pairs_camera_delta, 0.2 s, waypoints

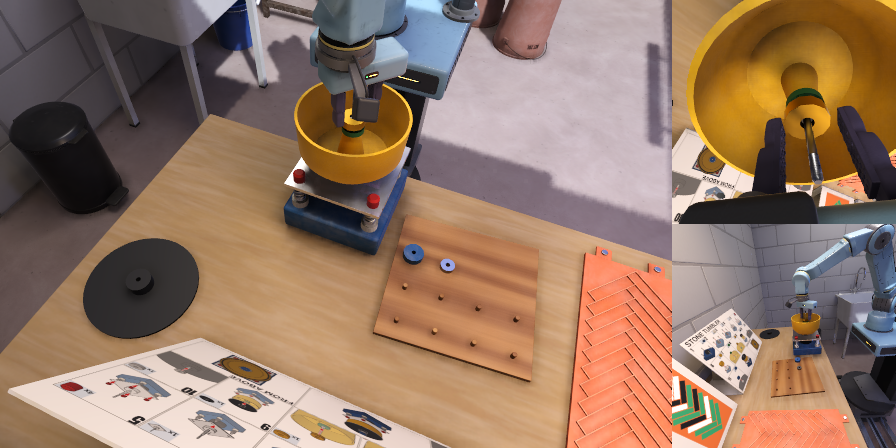R 9 -145 589, -3 58 82, 90 -34 27, 39. Base. Camera 605, 3 -58 -82

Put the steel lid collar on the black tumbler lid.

position x=-1 y=-19 z=-26 | base forward=+0 left=+0 turn_left=+0.0
